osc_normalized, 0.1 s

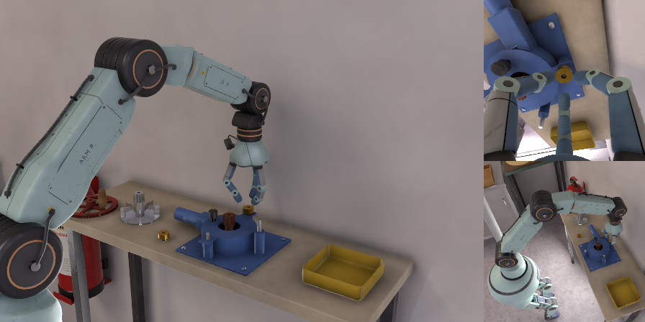R 568 -70 96, 0 0 -100, 64 -77 0, 31, tips 0 -24 145, 20 11 145, -20 12 145. Base. Camera -453 -739 606, 78 53 -32, 56 -83 0

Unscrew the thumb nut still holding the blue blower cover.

[-0.005, -0.001, -0.037, 0.000, 0.000, 0.000, 0.61, 0.000, -0.032, 0.016, 0.028, 0.017, 0.021, -0.036, 0.022, 0.020, 0.000, 0.000, 0.000]
